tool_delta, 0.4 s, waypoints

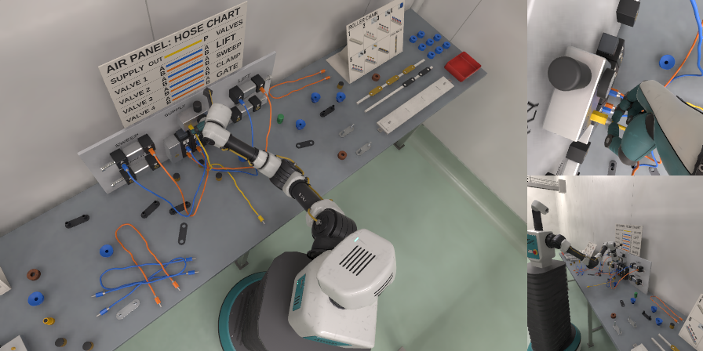R -130 1203 731, -76 64 -8, 56 71 43, 0, tips 18 35 107, 19 50 108, 6 45 63, -10 43 56, -22 42 51. Base. Camera 2301, 10 90 43, 99 -11 0

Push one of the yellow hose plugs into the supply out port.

R499501498500499500501t501513493i503488491m500500501r500500501l500500500 B500500500
